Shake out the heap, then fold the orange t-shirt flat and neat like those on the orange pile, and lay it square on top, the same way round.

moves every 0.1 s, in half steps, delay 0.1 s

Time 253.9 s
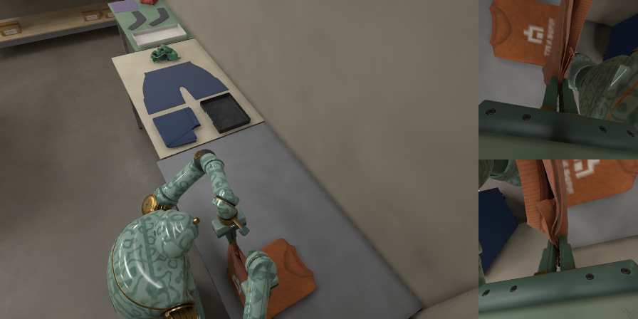C551 R526765316506599488589500546007e506735256 L502760362511597478411500454005e474734437

hold
hold
hold
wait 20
R501502496499498502500 L496502494499498502500
R503506492499496504500 L495506490499496504500
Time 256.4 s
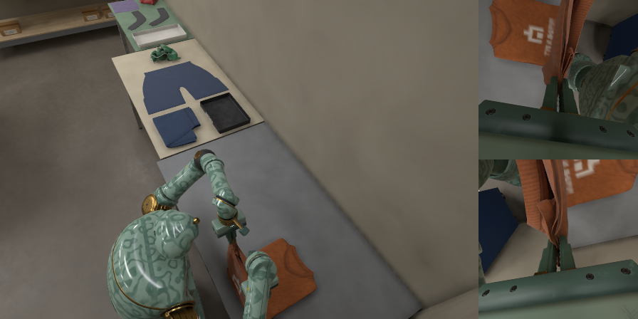C551 R526765316506599488589500546007e506735256 L502760362511597478411500454005e474734437

R503508491497496503500 L495508485499496504500
R503508492497496503500 L495506485497496503500
R503506492497496501500 L494506487497494501500
R505506493497496503500 L494506487499494502500
R505506491499496504500 L494506487499496504500
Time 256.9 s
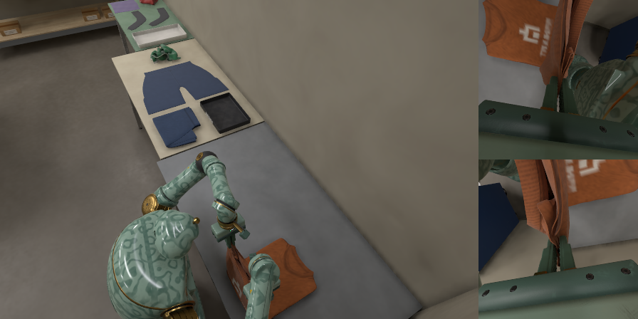C551 R527767314504599486587503550007e506736255 L501762359509597477414497450005e476735435

R505508491499494504500 L494506487497496503500
R503508492497494503500 L494508487497496503500
R503506492497496503500 L494508487499496504500
R504508495499496502500 L495508490499496504500
R504510495499498502500 L498508493497496501500
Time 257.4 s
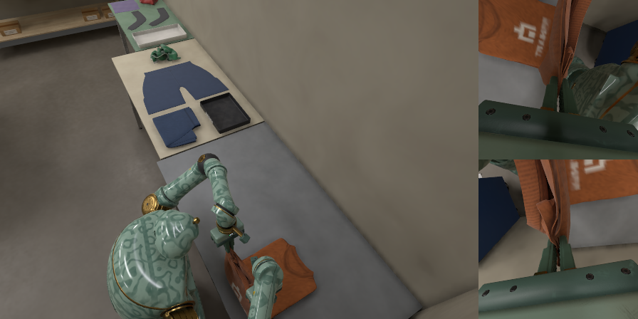C551 R528769311501599484584508554007e506737254 L500765355507597476416493446005e478736433

R503510497 L499510497
R502512501 L502512501
R503512503 L506514502499500502500
R505514504 L507514505
R509514505497500501500 L508514507
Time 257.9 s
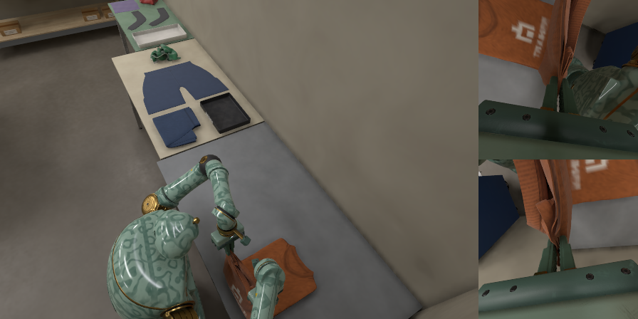C551 R530773311501599484583508555007e507739254 L500768355506597475417491445005e480738434

R511514506 L512516508499502502500
R512514508499502502500 L514516509
R514514509499502504500 L516516510499502502500
R512514508 L516516510497502503500
R513512507497502501500 L514514509
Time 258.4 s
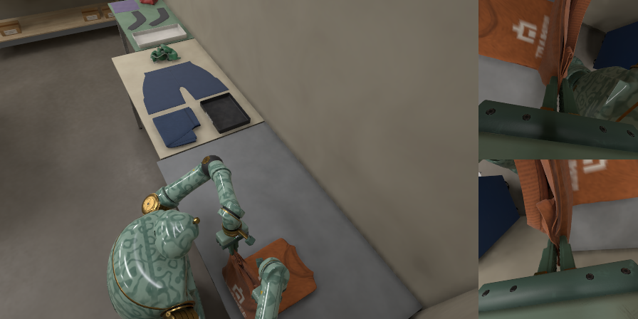C551 R533777313498598483583511554007e511740256 L504773357505597475417490445005e481742436

R507506505 L506508506
hold
R498498499 L498498499
hold
hold
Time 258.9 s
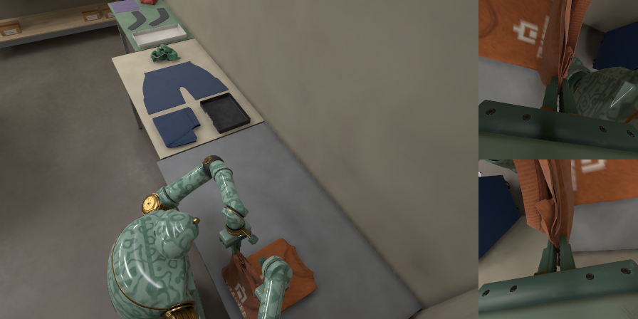C551 R535779314498598482584512554007e512740257 L506775358504596473417488446005e482744437

R498500499
hold
hold
hold
hold
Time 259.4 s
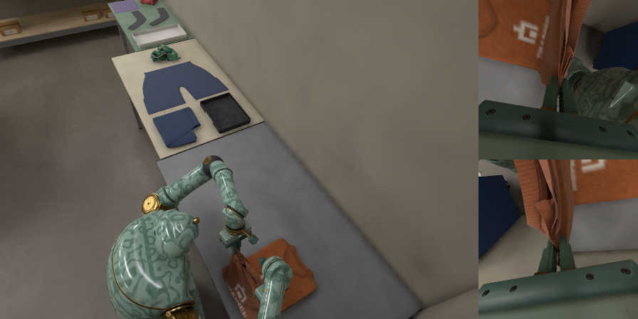C551 R535779314498598482584512554007e512740257 L506775358504596473417488446005e482744437

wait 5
R509506505499500502500 L510508508499502502500
R519514513499500504500 L521516514499502504500
R522518514 L526520516
R522516514497502501500 L526518516499500504500
R521516514497502501500 L524518515499502504500
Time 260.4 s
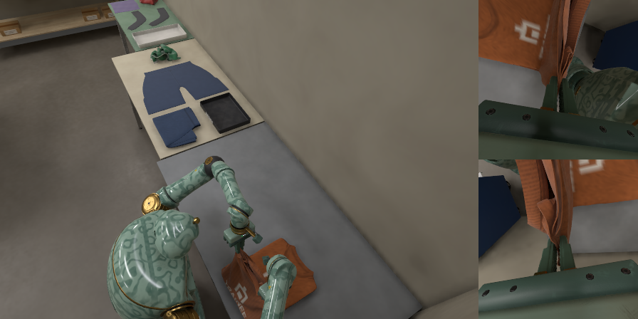C551 R538782316496598481583514554007e515741260 L510778360502596473417486447005e483746439

R521516514499502502500 L524518517
R521518512499502504500 L526520518497502501500
R521518512 L524520515497502503500
R521518514497500501500 L524520515
R519518513 L524520515499500502500
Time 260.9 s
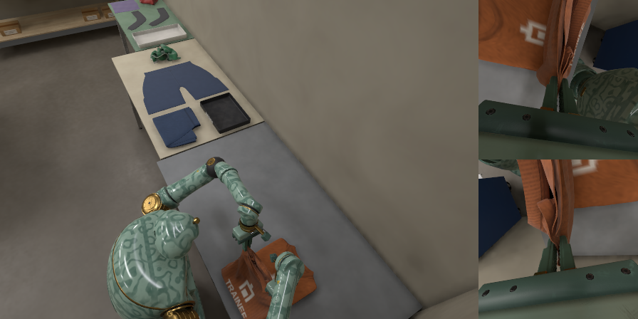C551 R545787320493598480584517552007e519743265 L517784365498596471416483448005e484751441

R521518514499502502500 L522520514499500502500
R521518512499502502500 L522520514499502502500
R519520511499502502500 L522522516499502502500
R519520513497500501500 L522522516499500504500
R519520513497500501500 L522522514
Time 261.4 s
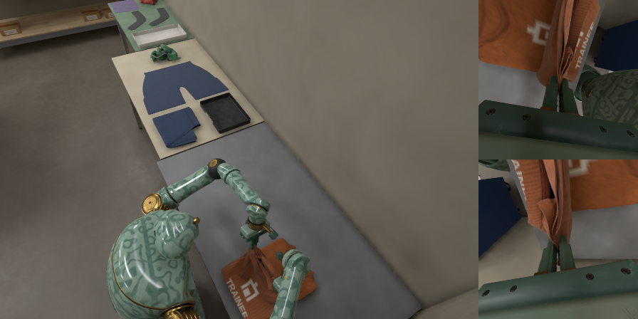C551 R551792324491597479584519551007e523745271 L524790369496595470416481449005e486755442

R519518513499502502500 L522522514497500501500
R519520511499502502500 L522522514497502501500
R521520514499500502500 L524522515
R521520514499500502500 L522522514499500502500
R517518512497502501500 L521520514499500502500
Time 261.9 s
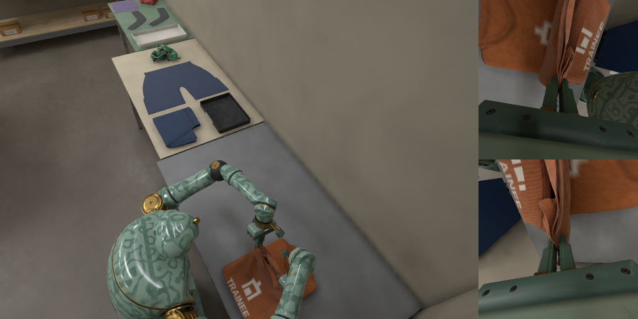C551 R556798327489597477583522551007e527748277 L531796373494595469416478450005e487759443

R510510508 L512512508
R502502501500500500500
L498498499
R498498499
hold
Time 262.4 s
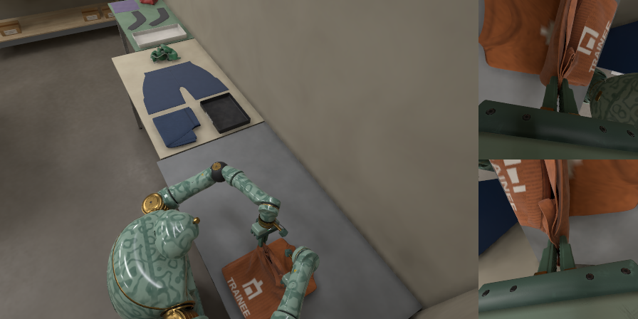C551 R559801329488597477584522550007e528749279 L534799375493595468416478450005e488761443

hold
hold
hold
R507504505 L509506505
R516510510 L519512513499500502500
R521514514499500502500 L522516514
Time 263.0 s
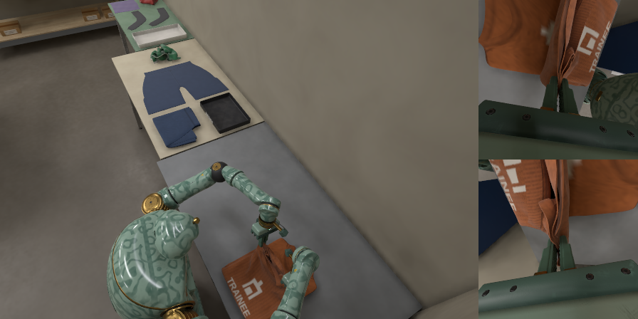C551 R560801329488597477584522550007e529749280 L535800375493595469416478450005e488761442

R521514514 L522514514
R519514511 L522514514498502499500
R519514511498502499500 L522514516
R519514513 L522514514
R519514513499500502500 L522514514
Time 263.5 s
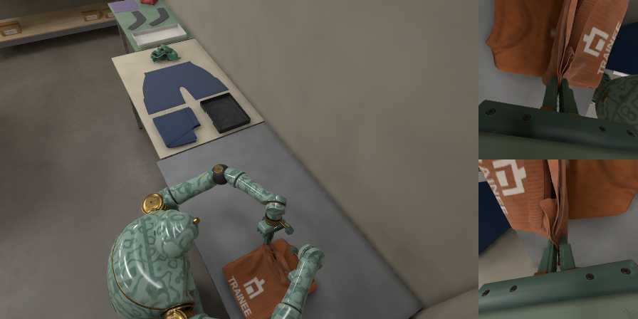C551 R566806333487596476584524550007e531752287 L542804379492594467416476451005e490763441

R519514511 L521516514499500502500
R519514511 L521518514
R517516510 L519518513
R514518509 L517520512
R513522511 L516522510
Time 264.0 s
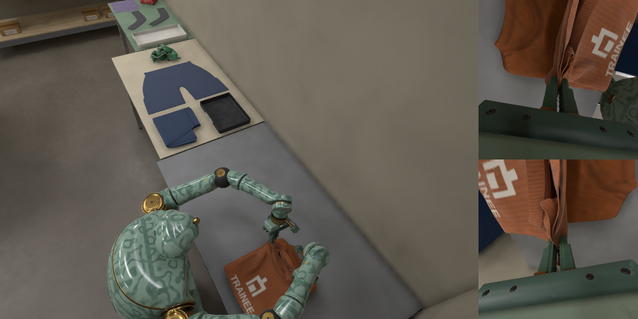C551 R571810336486596476583525550007e533755293 L548810383491594467417475451005e491766439

R513522511497500501500 L517524510
R514522509 L517524512497500501500
R514522509 L515524512
R512522508 L514522509
R512522508 L516522510
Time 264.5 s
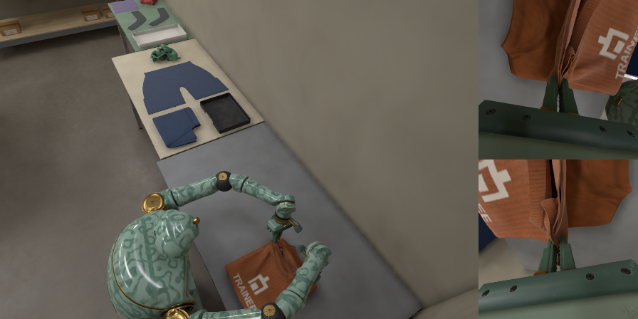C551 R576817339485596475583526549007e535760299 L553817387491594466417474451005e493770436

R512522508 L515524512
R512520508499500502500 L515524512
R506512506 L508512507500500500500
hold
R498498499 L498498499
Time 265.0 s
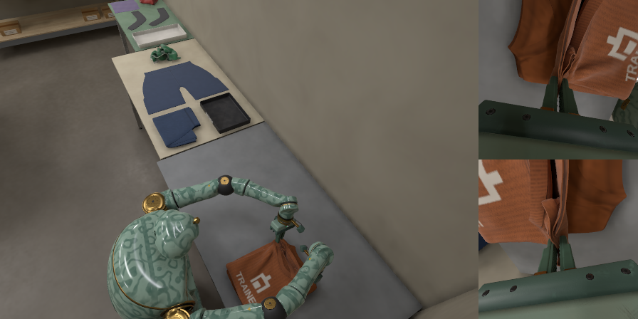C551 R579823341484595475583527550007e536764304 L557823389490594466417474451005e495774434

hold
hold
hold
hold
R502506501 L501506503499500502500
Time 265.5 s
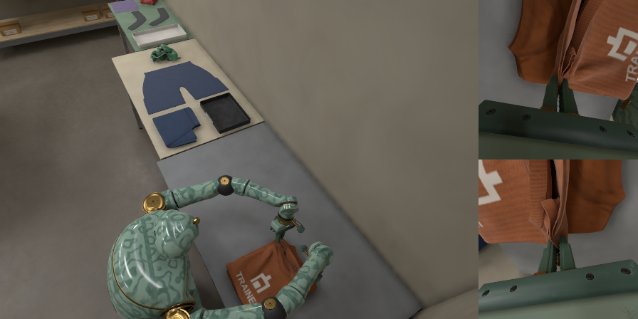C551 R579823341485596475583526550007e536764304 L557823389491594466417474451005e495774434

R507514505 L505516504
R509520505 L507520505
R507520505 L508518507500500500500
R505518504 L506518506
R505518504497500501500 L505520504499500502500
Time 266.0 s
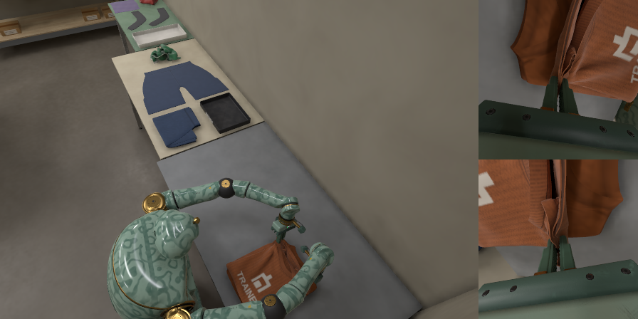C551 R581827343484596475583527549007e536767307 L559827390490593466417473451005e495776432

R505518504 L505520504
R503520503 L505520504499500502500
R503520503499500502500 L503520503
R504518501 L501520503499500502500
R500512500 L501512503
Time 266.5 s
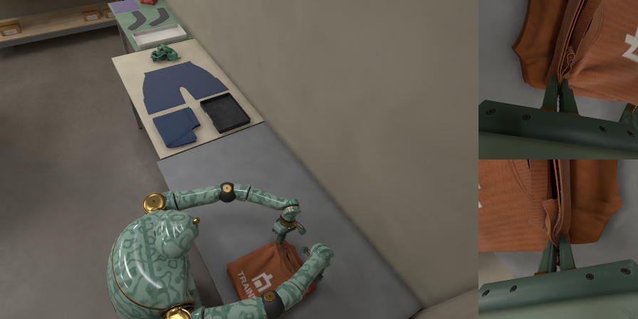C551 R582833344483595474582528549007e536772311 L560833391488593465418471451005e497780428

hold
hold
hold
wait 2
R507496505498500499539 L505494504501500498540
R516492508500500500500 L514490509502500494500
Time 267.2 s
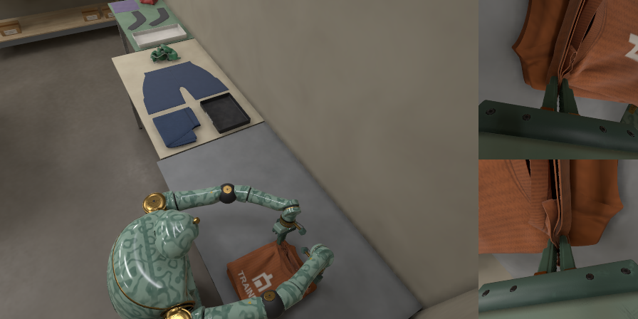C551 R582834344483595474582528549007e536773312 L560834392488593465418470451005e497781428

R519490511503500497500 L517488510503500492500
R517488512505500493500 L517488510505500493500
R508490507502500494500 L511490506
hold
hold
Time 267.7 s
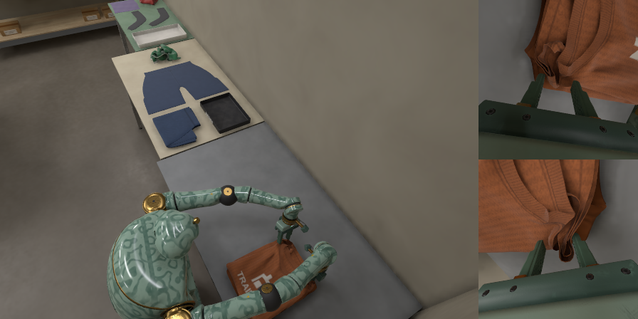C551 R587832346486596475583525550046e535774318 L565832394492594467417476450045e497779424

hold
R500498500
hold
hold
hold
R507498505505500493534 L509498505505500493534
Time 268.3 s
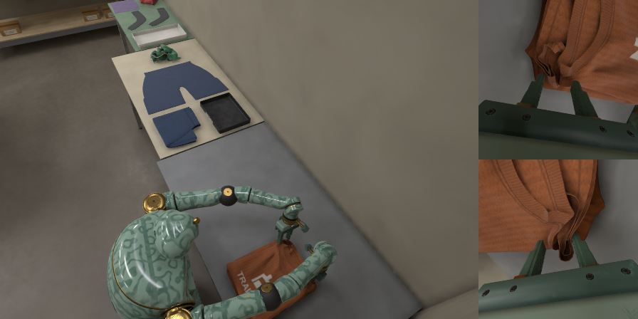C551 R587832346486596475583525550046e535774318 L565832394492594467417476450045e498779424

R518496509509500486500 L517496510507498486500
R521494512510500483500 L521494514510498484500
R519494513510500484500 L519494513510500484500
R510494508505500491500 L511496506
R503496503501500496500
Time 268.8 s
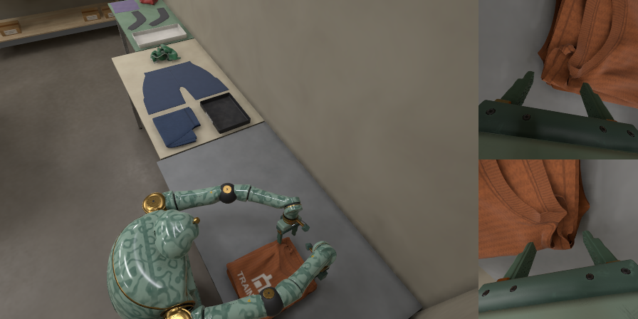C551 R591831349497598482585512551080e536773314 L569831397503596473415488449079e497778427

hold
hold
hold
hold
R499502497506500496500 L499500497506500494500
R498504499512500489500 L498500495514502490500
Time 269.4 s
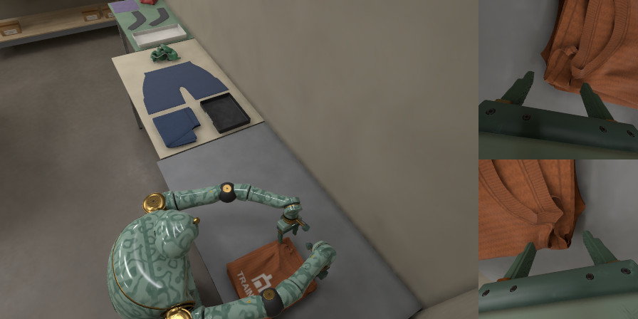C551 R592831349499599483586510551080e536773313 L570831397504597474415490449079e497778427

R498502499514500486500 L496500492517502489500
R498502499513500488500 L498502495516500491500
R499506502512500489500 L499506497513500492500
R501512503510500491500 L499510497512500491500
R501512503507498492500 L500512500511500493500
